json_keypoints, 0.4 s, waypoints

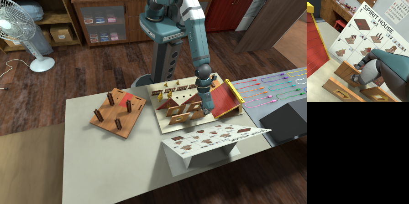R 155 718 917, -8 2 -100, 27 96 0, 10, tips 16 29 124, 15 64 126, 6 44 74. Base. Camera 653 874 1588, -34 -43 -84, -85 52 8
{"arm": {"points": [164.8, 715.2, 1036.7, 150.7, 703.6, 917.2, 158.8, 732.4, 917.2], "thumb": [15.5, 29.0, 124.3], "index": [15.5, 64.2, 125.9], "middle": [6.1, 43.6, 73.9]}, "base": [0.0, 0.0, 0.000]}

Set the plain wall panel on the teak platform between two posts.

{"arm": {"points": [167.8, 714.1, 1036.4, 155.0, 707.3, 916.9, 160.6, 726.9, 916.9], "thumb": [14.8, 35.9, 124.3], "index": [16.5, 52.5, 125.9], "middle": [6.0, 43.1, 74.1]}}
